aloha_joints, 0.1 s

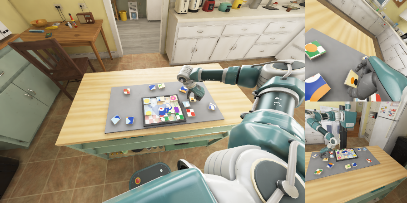R joints 94 67 -118 100 -109 99 -25, 427 -429 36, 0 0 -100, -49 -87 0, 34, tips 15 13 125, 15 80 125, 7 44 74, -10 40 66, -21 39 60. Torso joints 656. Base. Camera 122 -29 578, 55 -19 -81, -33 -94 0
[1.635, 1.165, -2.062, 1.747, -1.910, 1.729, -0.434, 0.35, 0.015, 0.013, 0.125, 0.015, 0.080, 0.125, 0.007, 0.044, 0.074, -0.010, 0.040, 0.066, -0.021, 0.039, 0.060, 0.656, 0.000, 0.000, 0.000]

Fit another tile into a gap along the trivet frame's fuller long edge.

[1.615, 1.157, -2.065, 1.737, -1.916, 1.709, -0.428, 0.29, 0.015, 0.019, 0.125, 0.015, 0.074, 0.125, 0.007, 0.044, 0.074, -0.010, 0.040, 0.065, -0.021, 0.039, 0.060, 0.656, 0.000, 0.000, 0.000]
